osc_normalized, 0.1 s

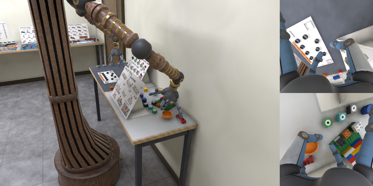R 574 -368 62, -16 29 -94, 87 49 0, 41, tips 0 -30 178, 145 0 158, 0 30 179, -149 0 154. L 484 552 119, 0 0 -100, 92 38 0, 40, tips 0 30 179, 146 0 157, 0 -30 178, -146 0 157. Base. Camera -115 -1546 864, 34 82 -45, 92 -38 0

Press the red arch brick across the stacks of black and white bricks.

[0.000, -0.001, 0.006, 0.000, 0.000, 0.000, 0.58, 0.000, 0.000, 0.000, 0.000, 0.000, 0.000, 0.000, 0.000, 0.000, 0.000, 0.000, 0.000, 0.000, 0.000, 0.000, 0.000, 0.000, 0.000, 0.58, 0.000, 0.000, 0.000, 0.000, 0.000, 0.000, 0.000, 0.000, 0.000, 0.000, 0.000, 0.000, 0.000, 0.000, 0.000]
